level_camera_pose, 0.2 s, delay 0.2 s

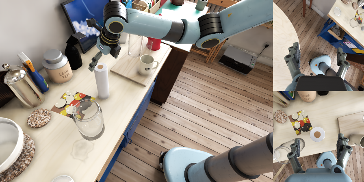R -101 429 474, -27 94 21, 61 0 79, 104. L 204 417 -242, -55 80 24, -3 -30 95, 104. Camera 1482, 8 79 61, 99 -10 0
R475607368473594521561500579104 L551604190445580524497470595104

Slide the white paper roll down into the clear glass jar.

R472613369473594521561500579079
